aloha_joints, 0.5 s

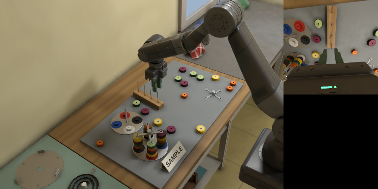R joints -5 48 70 0 63 4, 646 -19 126, 0 0 -100, 0 -100 0, 24. Torso joints 449. Base. Camera -3 862 983, 50 -59 -63, -79 -60 -6
[-0.079, 0.830, 1.218, 0.002, 1.092, 0.078, 0.22, 0.449, 0.000, 0.000, 0.000]

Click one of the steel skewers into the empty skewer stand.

[-0.077, 0.858, 1.224, 0.002, 1.059, 0.077, 0.22, 0.449, 0.000, 0.000, -0.001]
